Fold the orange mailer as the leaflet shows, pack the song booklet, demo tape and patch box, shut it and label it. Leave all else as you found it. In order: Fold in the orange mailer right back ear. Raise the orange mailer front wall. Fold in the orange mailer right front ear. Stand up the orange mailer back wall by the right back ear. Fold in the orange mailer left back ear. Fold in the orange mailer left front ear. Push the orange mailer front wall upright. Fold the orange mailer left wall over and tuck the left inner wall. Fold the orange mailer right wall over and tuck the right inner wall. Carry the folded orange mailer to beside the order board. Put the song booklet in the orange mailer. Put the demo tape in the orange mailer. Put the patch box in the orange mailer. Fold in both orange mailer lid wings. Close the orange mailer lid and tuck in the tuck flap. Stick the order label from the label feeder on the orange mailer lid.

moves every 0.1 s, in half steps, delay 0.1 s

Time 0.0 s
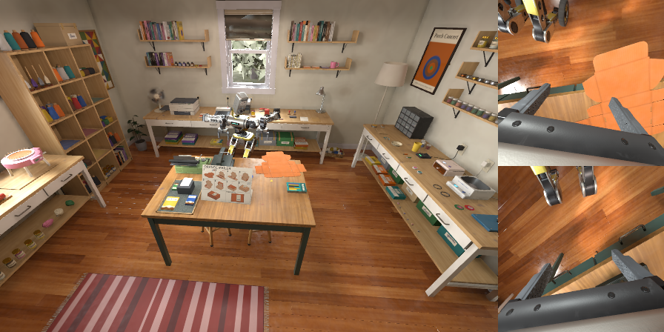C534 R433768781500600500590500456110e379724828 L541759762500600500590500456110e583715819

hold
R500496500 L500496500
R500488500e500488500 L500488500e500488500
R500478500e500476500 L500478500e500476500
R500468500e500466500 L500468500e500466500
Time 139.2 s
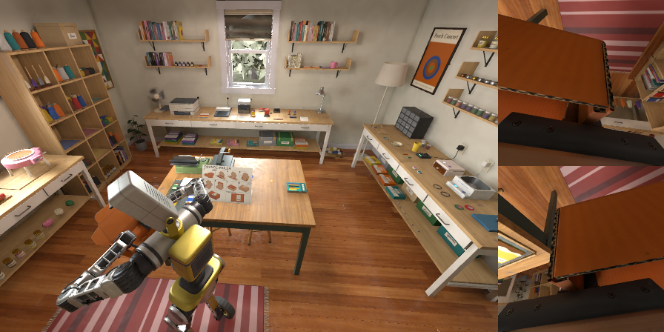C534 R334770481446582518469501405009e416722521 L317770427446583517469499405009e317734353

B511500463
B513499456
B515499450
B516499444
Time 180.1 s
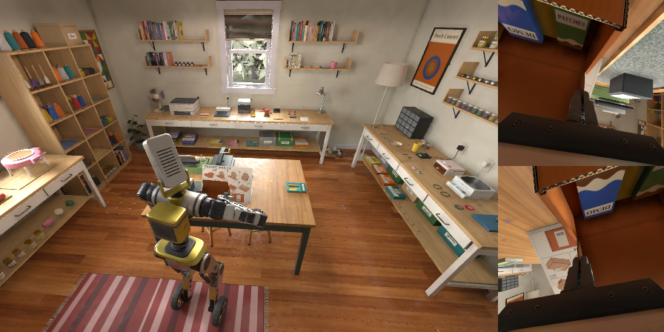C534 R463774548513551585401499516002e517743463 L412774554508551586400501509002e338762516

R499522483535500496500e489526465 L499522483535500496500
R500522485535502496500e486524473 L498522486535500496500
R499524487535502496500 L499524487535500496500
R498520490528500494500 L500518489529500496500
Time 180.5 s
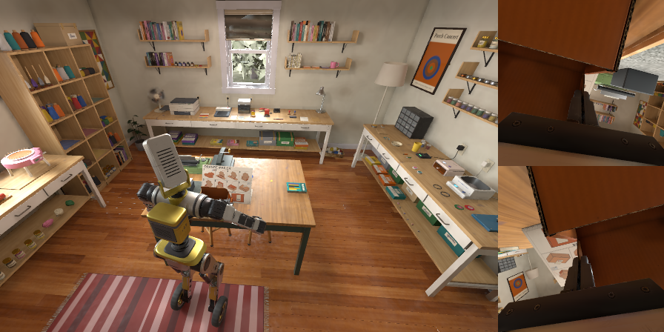C534 R463779544515525596401498516002e515749455 L412779551510525596400502510002e336765511

L499510494514500498500
R499504498502500499500
hold
hold
R500500500498500501522
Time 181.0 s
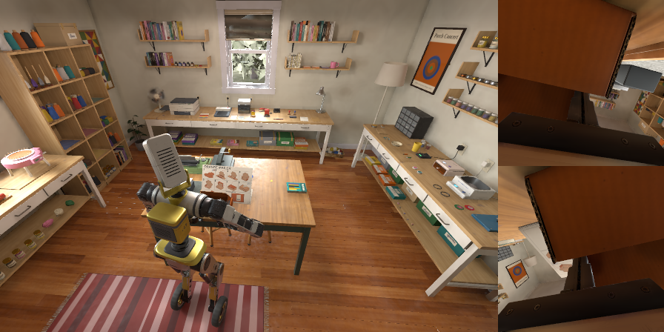C534 R463781543515512598401498515002e512752452 L412781549510512599401502510002e336765509

hold
hold
hold
R498498481
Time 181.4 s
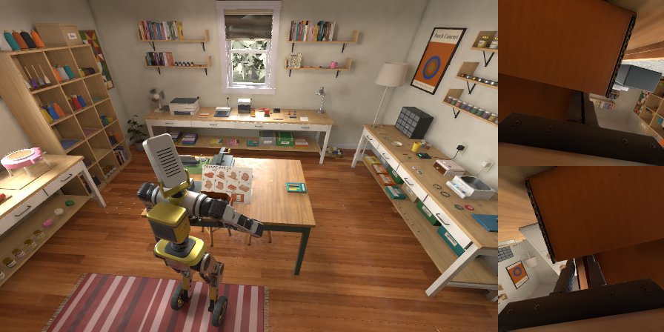C534 R463781543515513598401498515024e513752452 L412781549510512599401502510002e336765509

R492492440
R503486420497492493500
R541478439491476478500
R562464473486464467518
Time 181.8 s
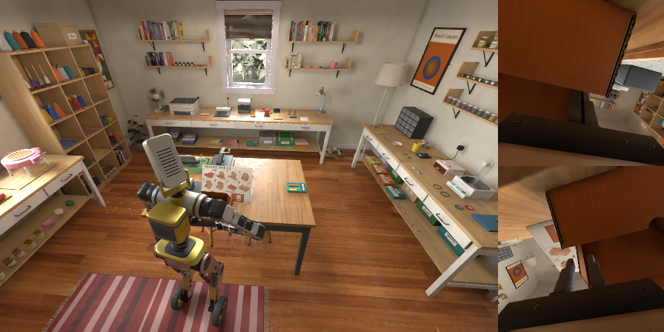C534 R462780532513513598401500513024e515750446 L412781549510512599401502510002e336765509

R555442502482458464500
R534428523482458464500
R515424535483460466500
R503428538486462467500
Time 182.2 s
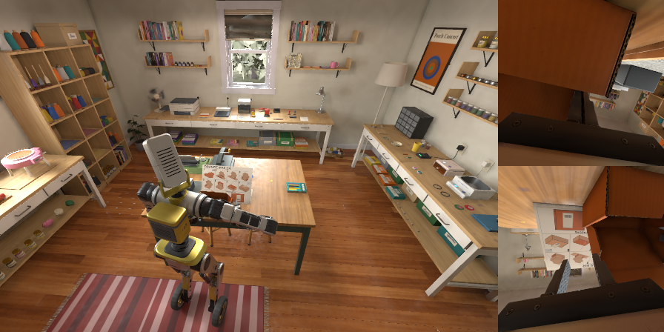C534 R473769531489525596405525483042e530725437 L412781549510512599401502510002e336765509

R498438531488468472500
R498448527489474479500
R498454525489476481500
R483456527491474478500e508454538
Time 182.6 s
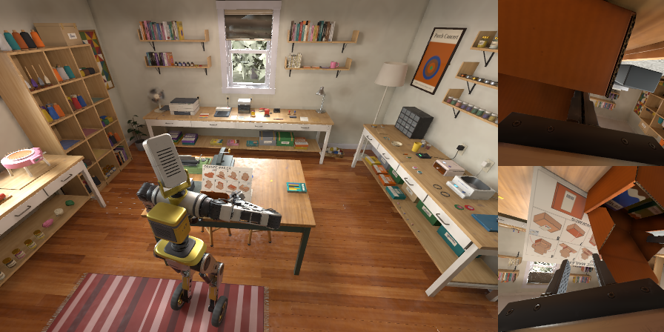C534 R473754539472539588420542456042e533710438 L412781549510512599401502510002e336765509

R464462527489470474500e506454559
R448464527486466471500e502452575
R428478520483462466500e493446595 Le500500500
R410494513482456462500
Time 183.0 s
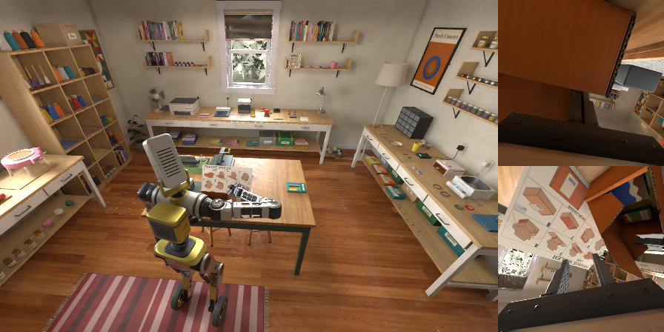C534 R466746544463550578438549439042e534703448 L412781549510512599401502510002e336765509

R400500510481454460500
R400502510482456462500
R402502510486468471500
R400502510493480483500e431468602
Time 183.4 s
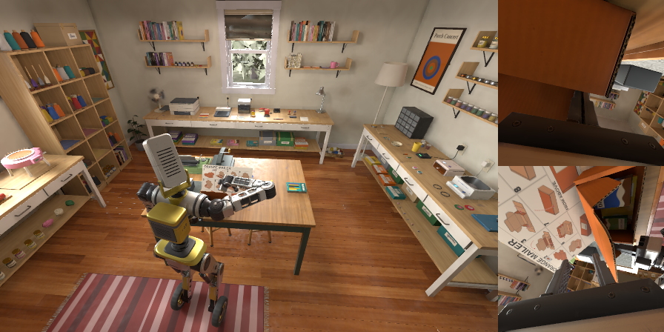C534 R446746546458571556477552418042e526689475 L412781549510512599401502510002e336765509

R399502509497490493500e431484588
R403502507e435498576
R435512486503500501500e461512545
R472522464507502501500
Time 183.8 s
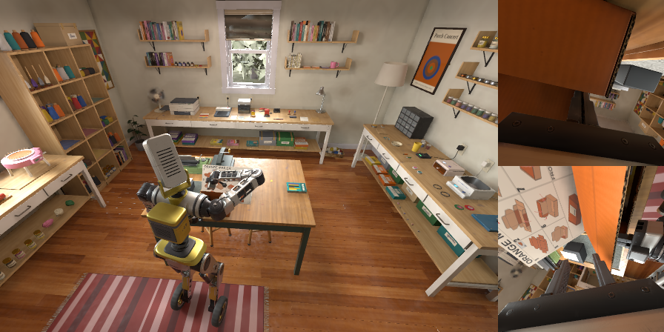C534 R425746548459577549490550414042e511685494 L412781549510512599401502510002e336766509

R495536459509502501500
R497548468513500499500
R500560485512500497500
R502564506512500497500
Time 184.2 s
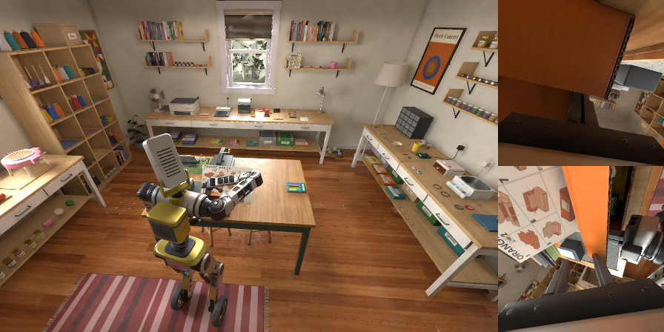C534 R421752541460573555489556418042e511692497 L412782549511512599401502510002e336765509

R507558525513500499500
R508548538510500498500
R507530532506500498500
hold
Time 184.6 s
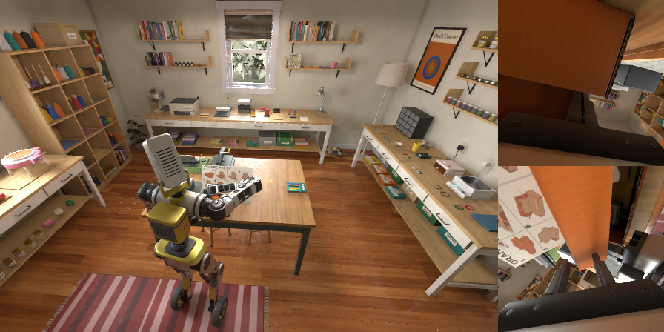C534 R421763544460568561490563423042e510704498 L412782550510513599401502510002e336765510

hold
hold
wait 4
R504498498
R502496490498500501495
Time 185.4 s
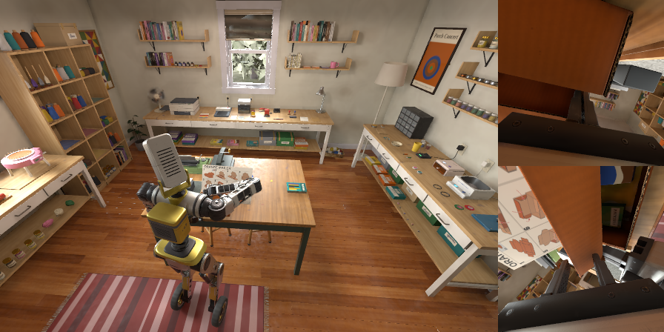C534 R421765546460568561490563423042e510705498 L412781550510513599400502510002e336765510

R502500490494500501500
R503508497489502500500 L500500496502500499522
R502510499
hold
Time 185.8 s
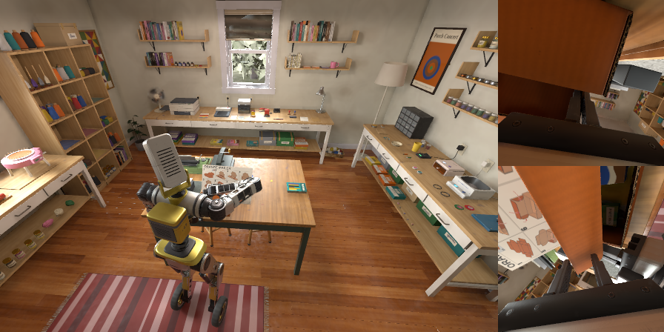C534 R421765543460571558489559420037e510703498 L412781549510512599400502509024e336765509

hold
L499500494
L495496459
L492490425498502501494e497512477
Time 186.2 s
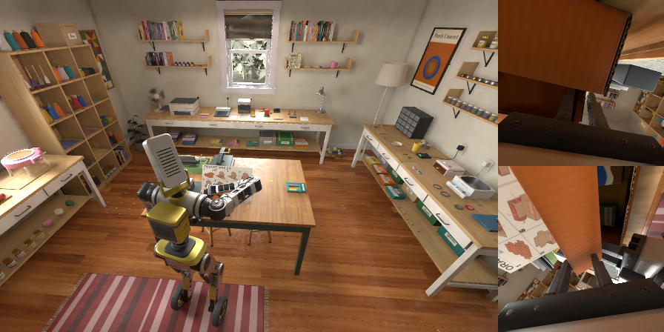C534 R421765543460571558489559420037e510703498 L412781548510512599400502509024e336766508

L491494443491512504500e482494503
L488500483483522507494e461476526
L489502505480526509500e446466532
L490504507478528509496
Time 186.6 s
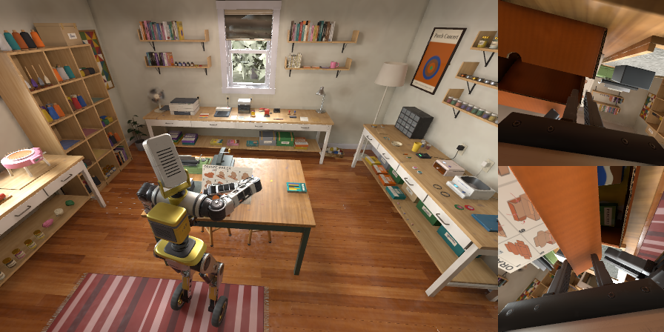C534 R421765543460571558489559420038e510703498 L410780538518519597402500518012e332764509

L490502507478528509500
L490502507478526509500
L490502507478526509500
L490504507480528509500
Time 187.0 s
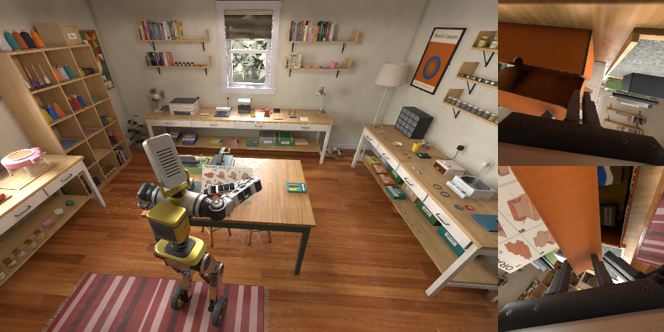C534 R421765543460571558489559420038e510703498 L408781539535536587407498538007e320756515

L490504507480528509500
L492504508480526509500
L500512515487516506500
L509524522
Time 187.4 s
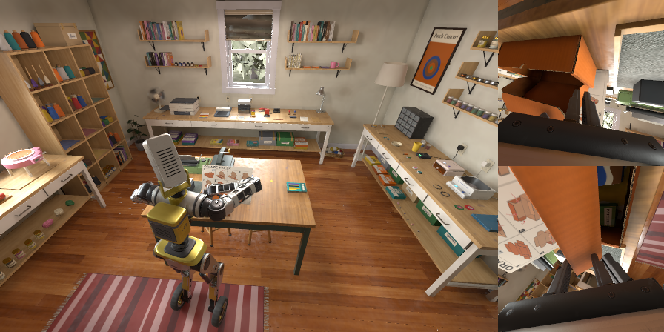C534 R421765543460571558489559420038e510703498 L405782541549552570418500557007e309743520

L510520518
hold
R503502503500500500500
hold
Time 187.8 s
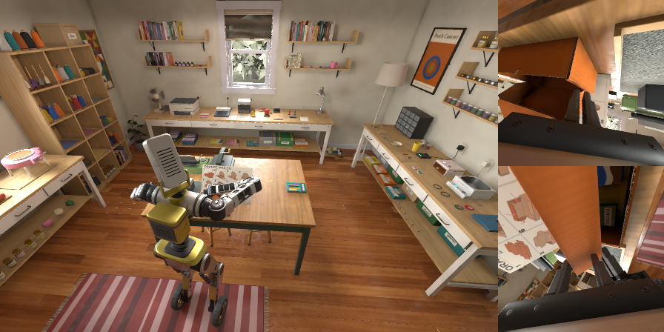C534 R421765543460571558489559420038e510703498 L407785544549553569418500558007e310743520

hold
L502506504500500500497
R503504501500500500497 L503512507e507500506
R503506501506500498500 L502518506e507500506
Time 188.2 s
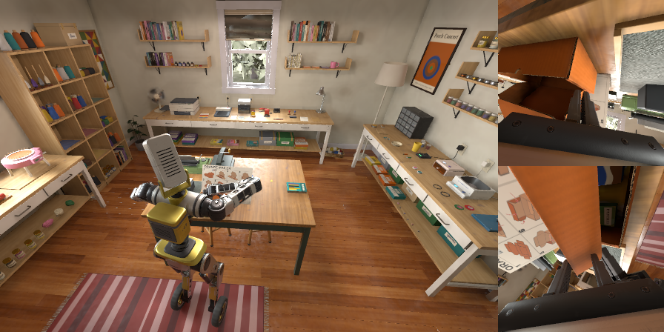C534 R421765543460571557489559420038e510703498 L407785544549553569418500558000e310743520

R504510500512500497500 L501518502
R502520490518500497500 L500512500
R501530482524500496497e502558488
R502536480528500494500e500568485
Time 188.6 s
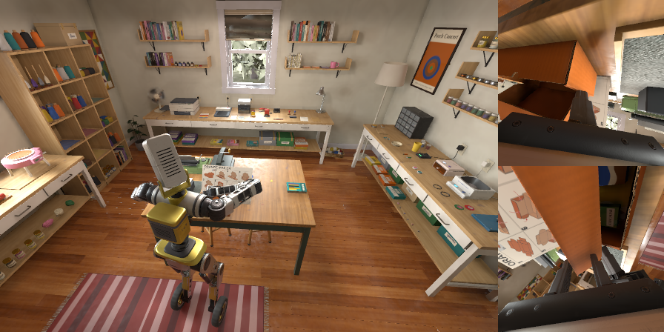C534 R421767542460567563491565425035e511708497 L407787545550552570418500558000e311744521

R500538480529500496500e498570481
R501540482529502496500
R500540485527502497500
R501542487521500498500
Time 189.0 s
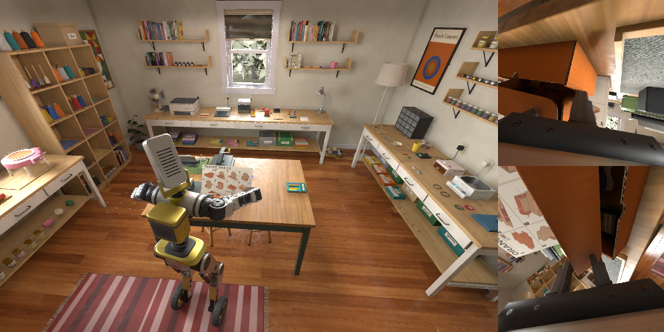C534 R420774538462553576493580441033e510723493 L407787545550552570418500558000e311743521

R501542487510500498511
R502536488483500501500
R500526489460500504505
R499520487452500505500e502452525
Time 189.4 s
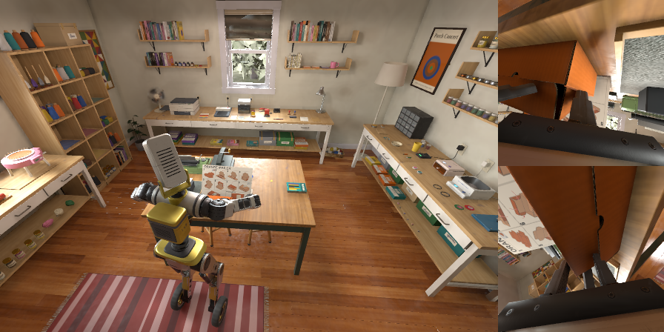C534 R420781534462549578493583445044e509730490 L407787545550552570418500558000e311744521

R497522484455500506500
R498528486467500503500
R498534490479500502500
R499540494
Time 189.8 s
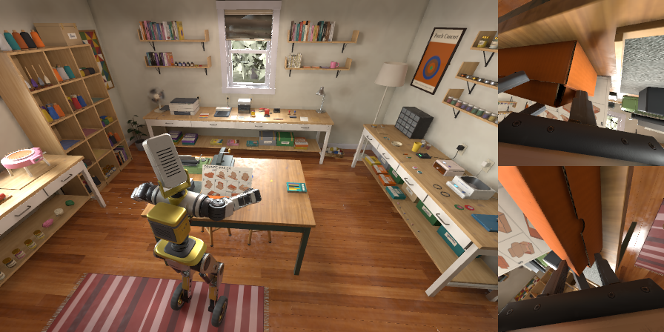C534 R420786532460569561490562422050e509723494 L407787545550552570418500558000e311744521

R500540496496500500500
R501526497
R500510500
hold
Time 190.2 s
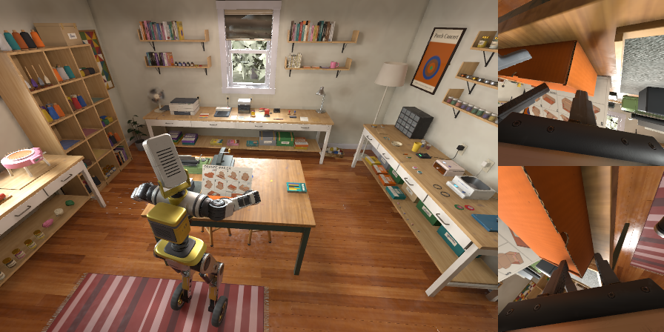C534 R420793530460571557490559420050e508726493 L407787545550552570418500558000e311744521

hold
R499460494500502500500 L489474516
R503418492502508499500e508454514 L479440531495498504500
R524408505508524494500 L472428551493498505500
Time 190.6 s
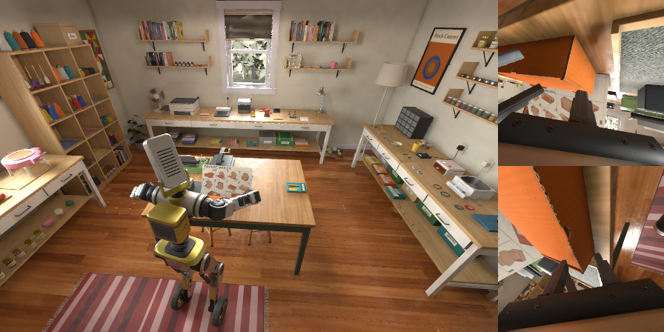C534 R420787530461571558489559420049e509725493 L406783547549553569418500558000e310742521

R548426521514542492500 L469442564489498509500
R577446537516550491500 L465450571483498512500
R597458548516548491500 L463450570481500512500
R606462548516546491500e525482478 L464444563481498512500
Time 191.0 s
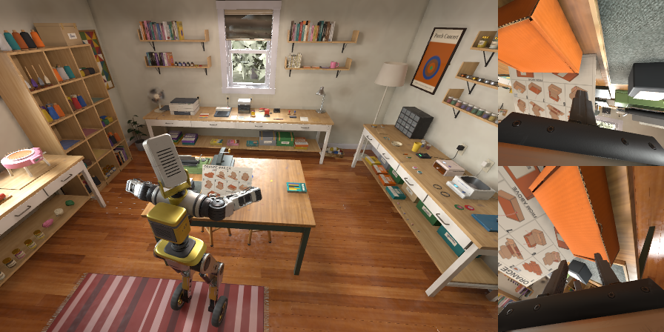C534 R435772536488566574468568434049e512719493 L398769563543564563418500557000e302724526

R605462542516544491500e524476481 L467434555481498512500
R606460533516544491500 L470428548481498512500
R605454527514544492500 L472424542481498512500
R605450520514544492500 L474422540481498512500
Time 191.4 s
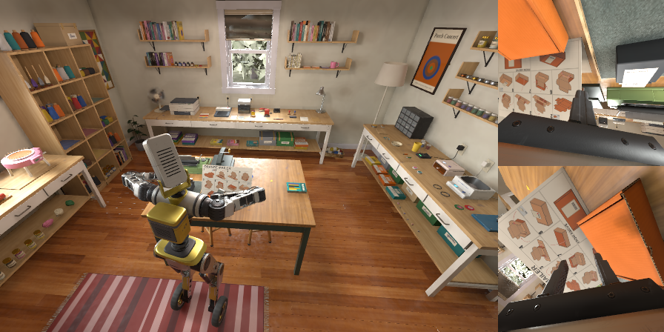C534 R455764543514558580456576452049e516716489 L392756573537574556417500556000e300715528

R604448514513542490500 L476426536481498512500
R604448510513542490500e521476478 L487454521
R605446507514542492500e518476477 L496484506494500502500
R603446506514540492500e519478474
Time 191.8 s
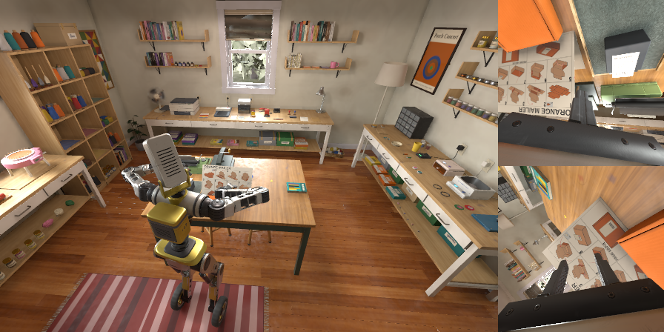C534 R478753546542549577449583475049e521712483 L388743579532582548417500555000e302708531

R602446504514540492500e518480475
R603448501514540492500e514478477 Le501492502
R596452500512538493500
R559470501507524495500
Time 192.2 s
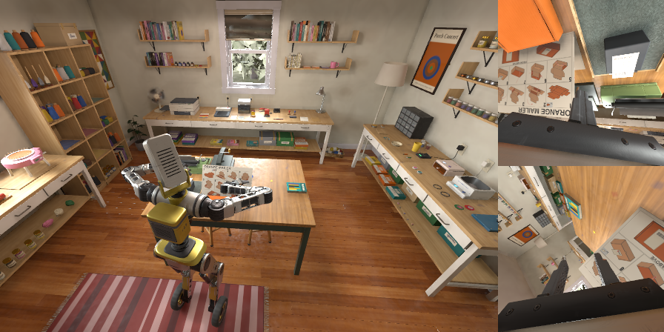C534 R500741547566538565450587499049e525707478 L388743579531582548416500555000e302708531

R520490500
L500502500
hold
hold
B498500497
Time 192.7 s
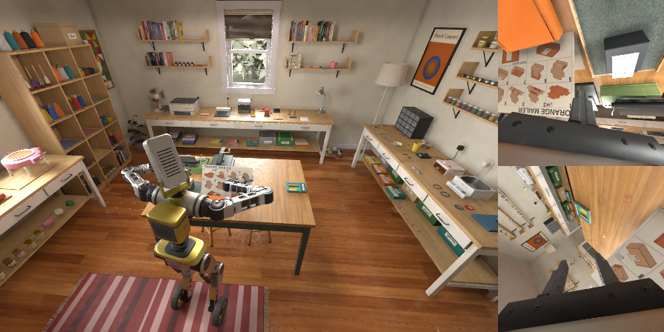C534 R505739547571536561452587504049e526706476 L388743579531582548416500555000e302707531

B495500491
B492500485
B488500478
R502500499 L502500499 B485500472
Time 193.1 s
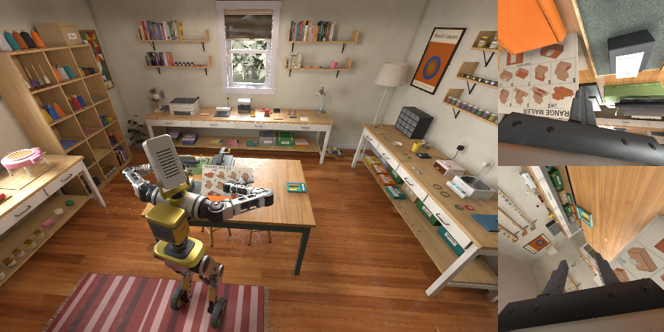C534 R507739541573536559452587506049e526706471 L391744577533582546418500558000e303707532

B482501466
B479501460
B476501455
B473501449
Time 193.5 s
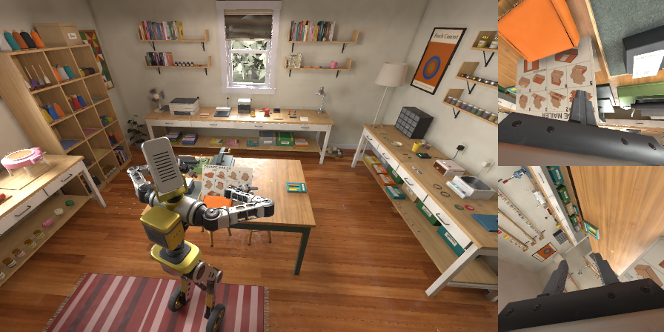C534 R514739522578536550453587511049e525706452 L402744570538582542425500566000e310707534

B470502444
R499498498 B468502440
R499498498 L500500500 B466502436
L502500499 B463502431
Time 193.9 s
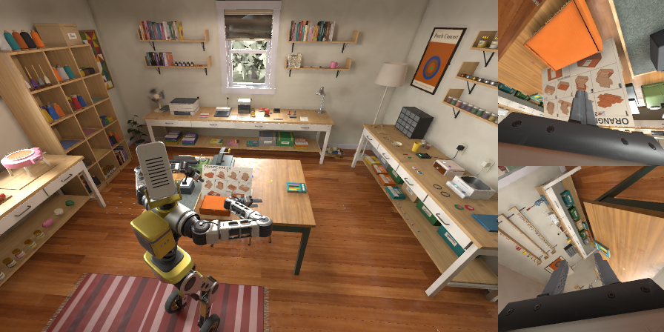C534 R519739489586536536455587519049e519706420 L418744556545582535437500578000e320707537

B461502427
R499500498 B460503424
B459503422
B457503419
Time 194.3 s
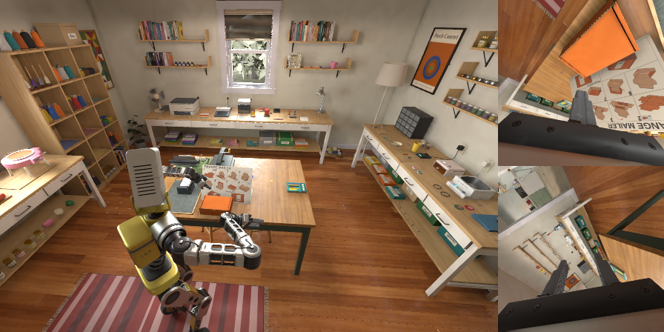C534 R519739447592536516461587528049e503705380 L434744534551582525456500590000e334707538

B456503417
B455504416
B455504416
B455504415
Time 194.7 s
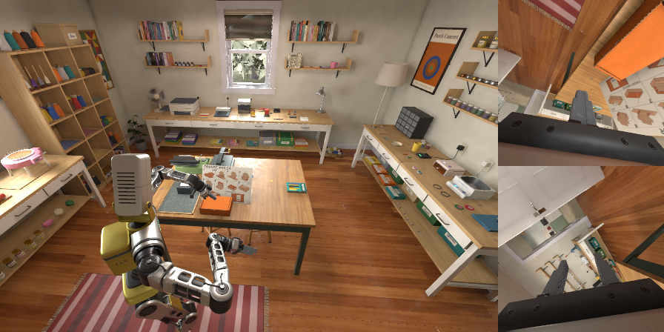C534 R506739401593536493469587537049e475706340 L446744506556582511480500598000e350707535

B455503415
B455503415
B456503416
B456504418
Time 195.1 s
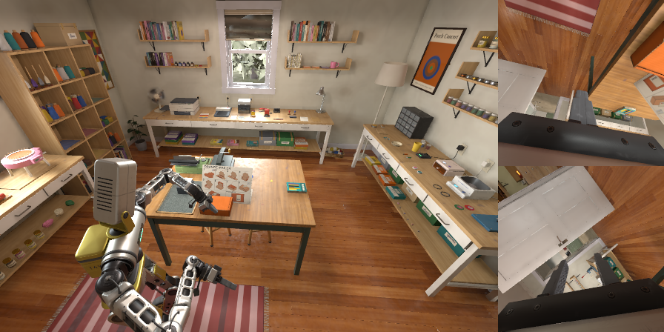C534 R482739358588536469479587544049e436706308 L451744476557582497506500600000e365707528

B457504420
B459503422
B461502425
B462502429
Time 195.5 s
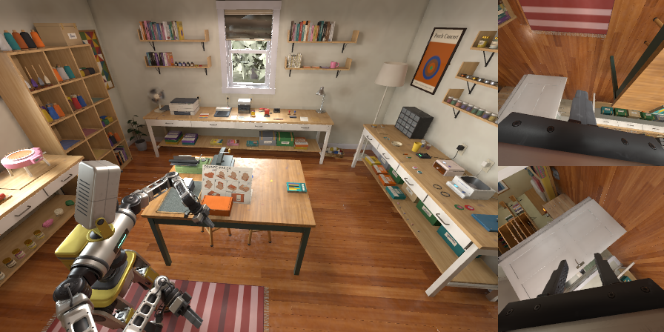C534 R450739326578536449491587548049e393706287 L448744447554582483530500596000e378707518

B464502432
B466502436
B469502441
B471502446
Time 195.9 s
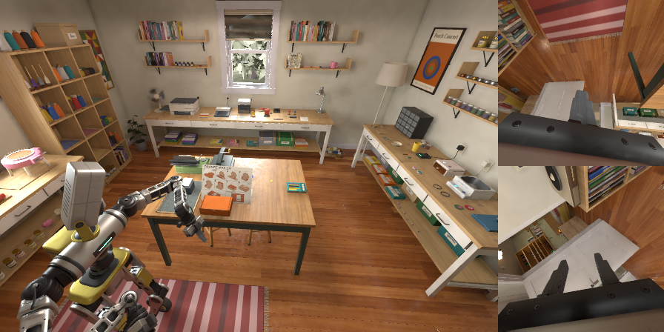C534 R418739305566536435500587549049e353706278 L440744424550582473548500588000e386707507

L501500502 B474501451
B477501456
R503500501 B480501462
B483500468
